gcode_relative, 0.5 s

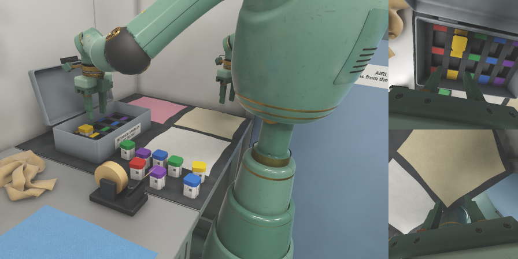R 263 -68 130, 0 0 -100, 0 -100 0, 49. L 412 398 121, 0 0 -100, 37 -93 0, 46. Base. Camera -351 743 455, 63 -66 -42, -69 -72 9

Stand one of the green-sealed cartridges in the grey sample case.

T2 G91 G1 X-84.4 Y-27.9 Z-3.5 A0.1 B-0.2 C-3.8 S46.0
